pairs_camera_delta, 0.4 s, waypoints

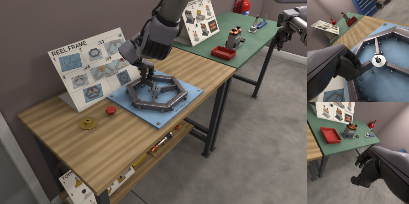R 672 -302 1201, 0 79 62, 18 -61 78, 36, tips 15 21 124, 23 73 125, 5 73 126, -11 40 66, -27 38 59. L -33 -116 1164, -1 79 62, -67 46 -59, 4, tips 14 -37 124, 21 -56 125, 5 -56 125, -12 -43 56, -28 -39 52. Base. Camera 1546, 1 -79 -62

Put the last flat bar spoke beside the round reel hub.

R: position x=+0 y=+0 z=+0 grip=+1 thumb thumb_x=+0 thumb_y=+0 thumb_z=+0 index index_x=-1 index_y=+0 index_z=+0 middle middle_x=+0 middle_y=+0 middle_z=+0 ring ring_x=+0 ring_y=+0 ring_z=+0 little little_x=+0 little_y=+0 little_z=+0 | L: position x=-1 y=+14 z=+12 grip=-4 thumb thumb_x=+5 thumb_y=-35 thumb_z=-18 index index_x=-1 index_y=+18 index_z=-9 middle middle_x=+0 middle_y=+18 middle_z=-10 ring ring_x=+0 ring_y=+0 ring_z=+0 little little_x=+0 little_y=+0 little_z=+0 | base forward=+0 left=+0 turn_left=+0.0
